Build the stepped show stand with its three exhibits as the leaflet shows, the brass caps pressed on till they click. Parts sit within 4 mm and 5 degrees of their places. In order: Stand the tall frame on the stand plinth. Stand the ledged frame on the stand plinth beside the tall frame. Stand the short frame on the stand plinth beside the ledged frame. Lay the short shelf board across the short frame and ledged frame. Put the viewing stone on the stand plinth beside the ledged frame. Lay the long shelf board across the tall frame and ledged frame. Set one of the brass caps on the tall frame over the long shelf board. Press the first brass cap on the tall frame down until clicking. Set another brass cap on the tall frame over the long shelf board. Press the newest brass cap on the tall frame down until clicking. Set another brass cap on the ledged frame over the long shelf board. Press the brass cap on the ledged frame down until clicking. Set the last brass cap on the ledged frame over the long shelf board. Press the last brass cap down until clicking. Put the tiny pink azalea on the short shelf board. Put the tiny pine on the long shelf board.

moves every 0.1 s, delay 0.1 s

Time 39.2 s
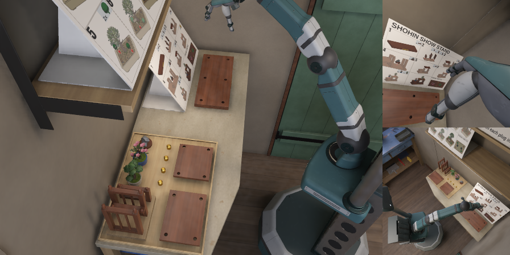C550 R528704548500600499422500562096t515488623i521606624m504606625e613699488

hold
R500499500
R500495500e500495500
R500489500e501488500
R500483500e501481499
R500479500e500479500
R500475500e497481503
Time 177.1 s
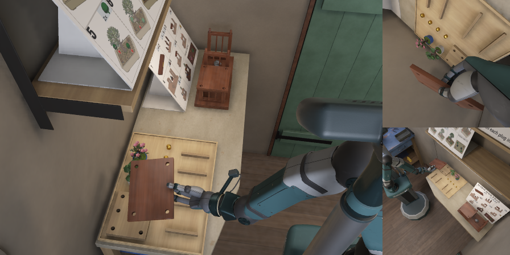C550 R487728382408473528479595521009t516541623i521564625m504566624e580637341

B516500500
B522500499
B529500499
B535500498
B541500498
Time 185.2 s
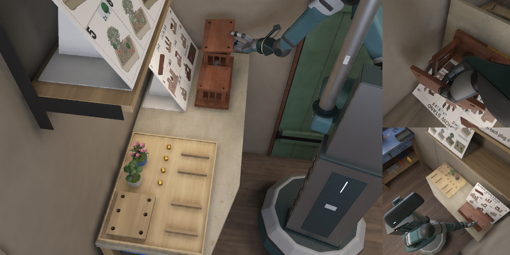C550 R545734571417469546480594527009t516541622i520564625m504566624e629647511

R501507500
R501507500
R500507500
R500507500
R500507500
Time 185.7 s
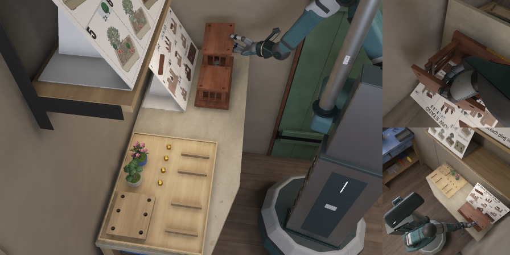C550 R545738571417469546480594527009t516541622i520564625m504566624e627650512

R501506500
R501506500
R501506500
R500506500
R500506500t500510496m501498500
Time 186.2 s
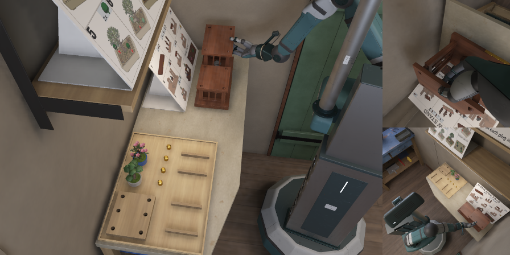C550 R545742572417469547480594527008t517542622i520565625m504565624e625652514

hold
R501501500
hold
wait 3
R501500501501500500500
hold
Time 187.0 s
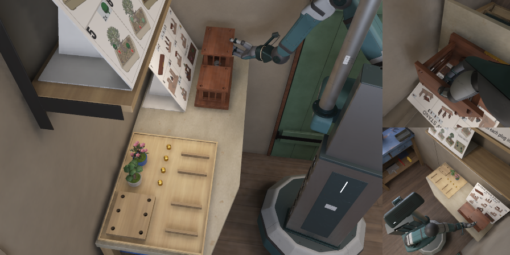C550 R545743572417469547480594527008t517542622i520565625m505564625e624653514

Rt498510496
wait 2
R501499500500500500500t499505498i500496499m500499500
Rt501500500i500499500m500499500
Rt500498500i500502500m500502500
Rt500496500i500504500m500504500
R500500500t500496500i500504500m500505500
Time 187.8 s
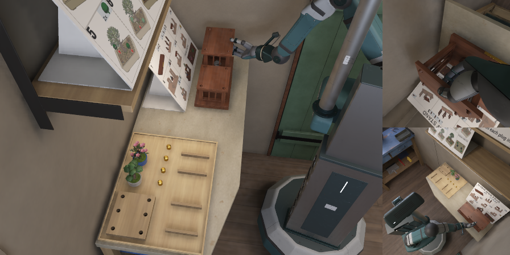C550 R545743572417469546480594528011t517540623i520566625m505565625e624653514

hold
R500500500m500499500
Rt499493501i500499500
Rt499491501i501497500m500499500
Rt499492501i501498500
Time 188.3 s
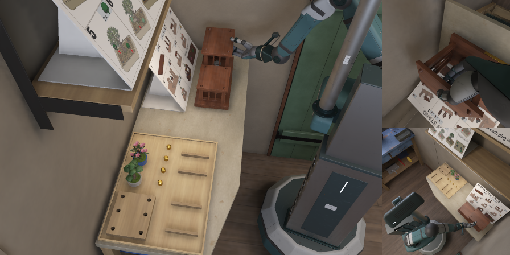C550 R545743572417469546480594528020t516533623i520570625m505568625e624653514

R505500499t499495501
R514500498500501500500
R523499497500502500500
R529499495500503500500
R528499495
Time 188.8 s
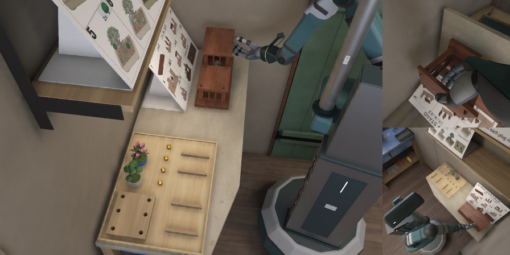C550 R552743571418469548481594528027t515526624i521568625m505568625e626652514

R525500496500502500500t500499500
R518500498500502500500
hold
R502500500
hold
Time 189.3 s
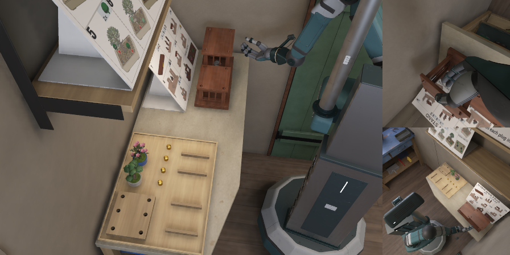C550 R561743570419469550482594529027t515526624i521568625m505568625e630649514

hold
Rt500499500i500502501
Rt500491502i499511503m500492496
Rt500478502i497524502m500479478
Rt500468499i495531498m501478462
Rt500471497i495525496m502485461
Rm501495475
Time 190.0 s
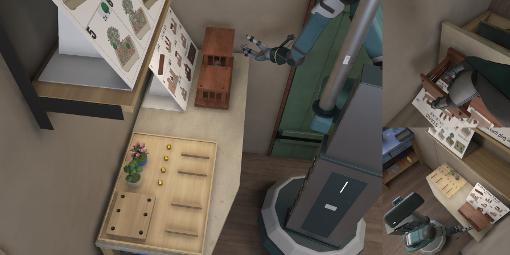C550 R561743570419469551482594529049t515506626i518592627m505548602e630649514

Rm500498490
Rm500500495
Rm500501496
hold
hold
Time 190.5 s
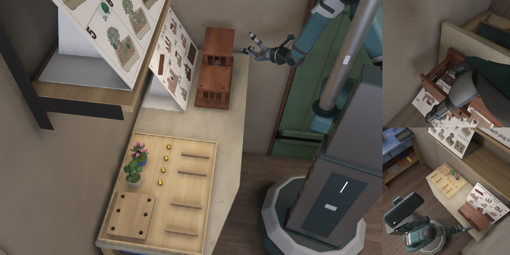C550 R561743570419469550482594529071t515488623i515605624m506544575e630649514

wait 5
R500498498502499498500t500508501i500495501
R499495495504497495500t500517501i500488501
R498492492507496493500i500487501
R497490489509494492500t500513500
R497489488511493490500t500514500i500491499
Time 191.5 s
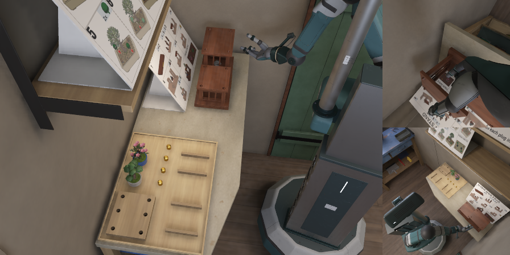C550 R561741568416471546486593533051t515502624i515592626m506544574e631647513

R496488487511492489500t500515500i500490499
R496488486511492489500t500513500i500489500
R495488486512492489500t500510500i500488500
R494489486512492489500t500497500i500498500
R494490486512491489500t501508499i501489499m500500498
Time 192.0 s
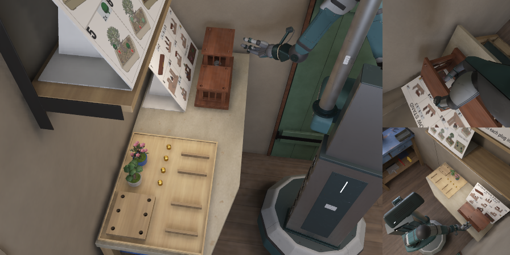C550 R558736560406480529498586551025t515521624i515577625m506544574e636642507

R493491486512491490500t500502500i500495500m501500500
R492492486512491490500m500500501
R492494486511491490500t500508498i500491498m500499500
R491495486511491490500t502523493i503477493m500500497
R490496487512491490500t500505499i500495499m500500499
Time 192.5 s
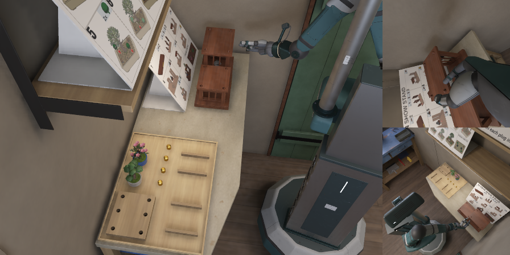C550 R554732552401495511503573568016t515525624i515569625m506543574e640638502

R489497487512490490500t499492502i499509502m500500501
R488499486512490490500t499486504i498515504m500500502
R488500486512490491500i499508502
R487501487512490491500
R486502487512490491500
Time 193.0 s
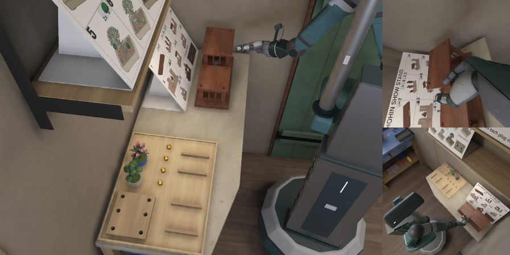C550 R549732545401512494501556583016t515525624i515569625m506543574e641637499

R485505487512489491500
R484506487512489491500
R482508487512489491500
R482509487513489492500
R481512487513489492500
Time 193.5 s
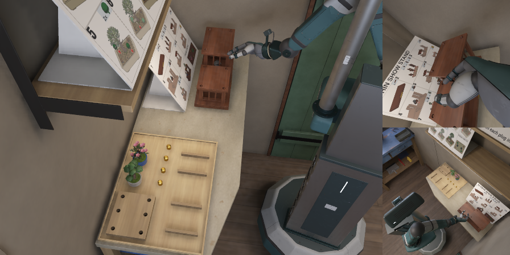C550 R541735538407530480492537593017t515524624i515570625m506543574e637638499

R480513487512488492500
R479514488512488492500
R479514487513488492500
R479515487513488492500
R479515488512488493500
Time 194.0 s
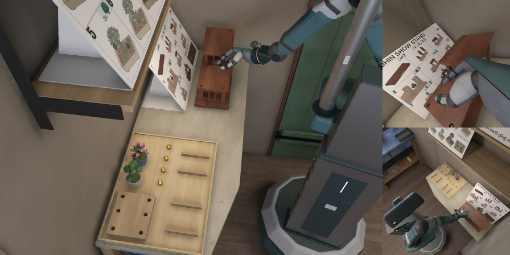C550 R531743531418549471476517596017t515524624i515570625m506543574e630643499

R481513488511489494500
R484511490510491495500
R487509492508493496500
R491507494505495497500
R495503497503497498500
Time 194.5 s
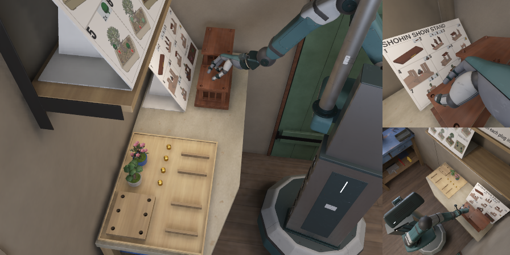C550 R522750526429563468460502592017t515524624i515570625m506543574e622648499

R499500499
hold
hold
hold
B494500500
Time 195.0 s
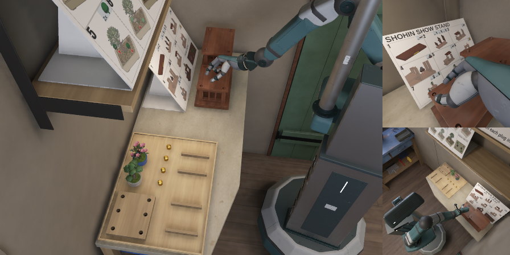C550 R521751525431565468458500591017t515524624i515570625m506543574e621649499

B483500500
B469500500
R499500497 B458500500
B449500500
B441500500
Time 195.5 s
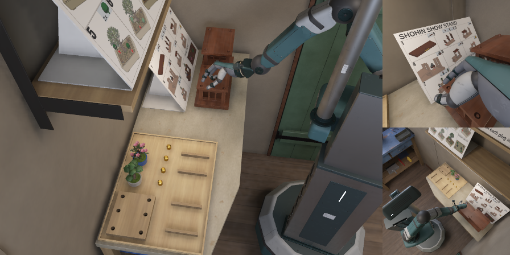C550 R516751512431565467457500591017t515524624i515570625m506543574e617649489

B436500500
B433500500
B433500500
B435500500
B440500500
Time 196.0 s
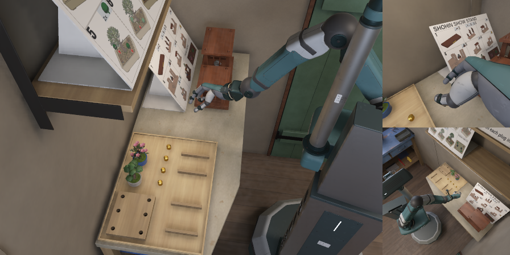C550 R502751478431565468458500591017t515524624i515570625m506543574e602649452

B447500500
B457500500
B468500500
B481500500
hold
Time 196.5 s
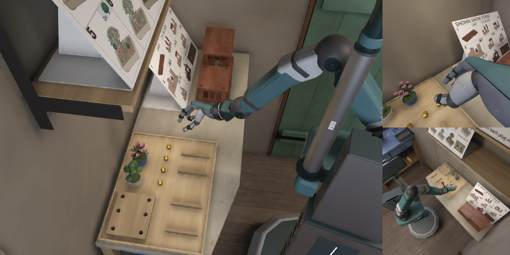C550 R494751459431565468458500591017t515524624i515570625m506543574e594649433

hold
hold
hold
hold
hold
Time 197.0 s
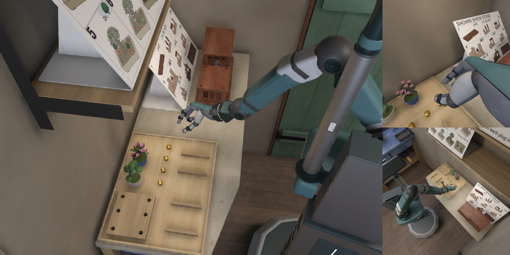C550 R494751459431565468458500591017t515524624i515570625m506543574e594649433

R497509501
R493520501
R488532502
R486540503
R486542503500500500500
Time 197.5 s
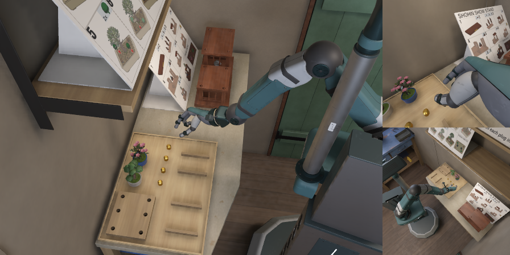C550 R490761459432565467457501590017t515524624i515570625m506543574e589654435

R486540503
R489532503
R493523503
R497511502
hold
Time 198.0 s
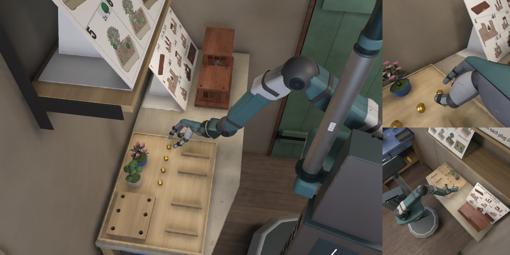C550 R484778461432565467457501590017t515524624i515570625m506543574e577670438

hold
R497506500500500500500
R493513500
R491517499500499500500
R491516499
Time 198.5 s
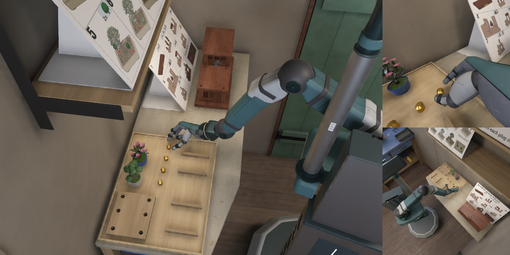C550 R482781461432565466457501590017t515524624i515570625m506543574e576673439

R495509499
R499503500
hold
hold
Rt500506500i500495500
hold
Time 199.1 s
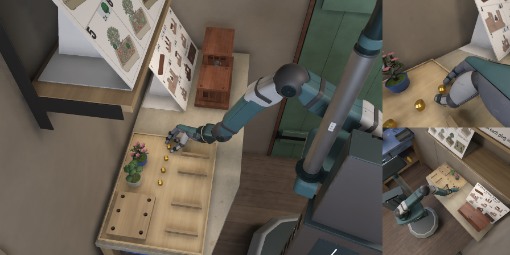C550 R481785460432565466456501590017t515524624i515570625m506543574e574677439

Rt500506500i500495500
Rt500505500i500495500
Rt500504500i500495500
Rt500504500i501494500
Rt500501499i500498499
